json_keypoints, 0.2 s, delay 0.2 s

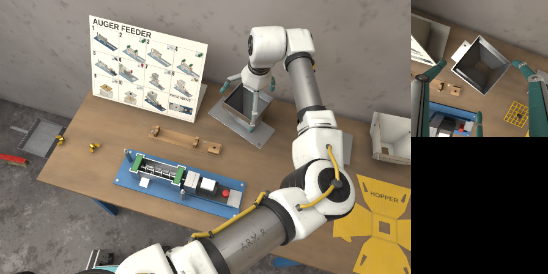R 588 -528 172, 12 -6 -99, -51 -86 -1, 175, tips 0 -96 199, 84 48 199, -84 48 199. Base. Camera 72 -327 933, 46 -6 -89, -5 -100 4
{"arm": {"points": [574.2, -521.1, 290.8, 638.2, -444.1, 173.0, 538.6, -611.6, 170.7], "thumb": [0.0, -96.3, 199.5], "index": [83.7, 47.9, 199.4], "middle": [-83.8, 48.2, 199.2]}, "base": [0.0, 0.0, 0.000]}

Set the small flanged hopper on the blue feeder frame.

{"arm": {"points": [606.8, -530.7, 288.9, 685.9, -464.5, 173.7, 560.5, -613.6, 166.8], "thumb": [0.0, -96.5, 199.5], "index": [83.8, 47.9, 199.6], "middle": [-83.9, 48.2, 199.4]}}
